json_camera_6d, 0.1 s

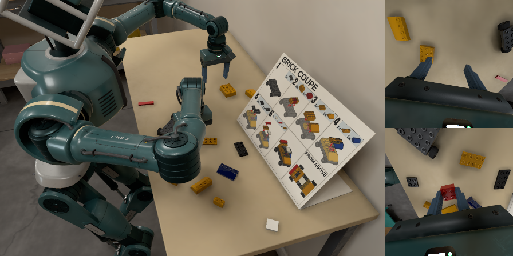R 3 42 1004, 1 73 68, 92 -27 27, 31. L 89 -199 1211, 1 72 69, -94 24 -24, 78. Base. Camera 1661, -1 -73 -69
{"right": {"position": [0.003, 0.042, 1.004], "rotation": [-0.386, -0.623, 0.681, 0.923, -0.272, 0.274], "gripper": 0.031}, "left": {"position": [0.089, -0.199, 1.211], "rotation": [0.340, 0.647, -0.682, -0.940, 0.244, -0.237], "gripper": 0.078}, "base": [0.000, 0.000, 0.000]}

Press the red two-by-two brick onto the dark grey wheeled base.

{"right": {"position": [-0.019, 0.004, 1.042], "rotation": [-0.659, -0.510, 0.554, 0.752, -0.461, 0.470], "gripper": 0.022}, "left": {"position": [0.089, -0.200, 1.211], "rotation": [0.340, 0.647, -0.682, -0.940, 0.244, -0.237], "gripper": 0.078}, "base": [0.000, 0.000, 0.000]}
